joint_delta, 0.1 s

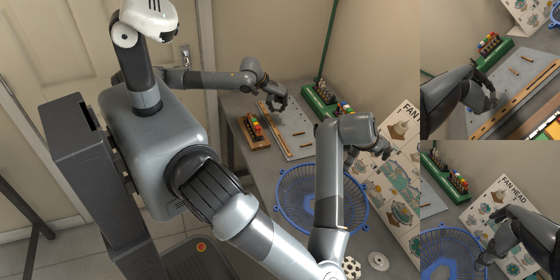R joints 22 49 -19 125 34 -89 43, 559 -233 194, 0 0 -100, 100 0 0, 96, tips 17 -13 122, 29 106 123, 6 107 125, -18 107 121. L joints 26 52 -37 109 44 -56 22, 602 182 76, 3 -3 -100, -89 45 -4, 6, tips 17 -31 123, 25 -61 125, 6 -45 63, -14 -42 57. Torso joints 664. Base. Camera -69 -530 897, 31 62 -72, 86 -51 -7

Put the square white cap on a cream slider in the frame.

R500500500500499500500500 L411544528618401460646494t501493499i499507498m500500500r500500500 B500500500
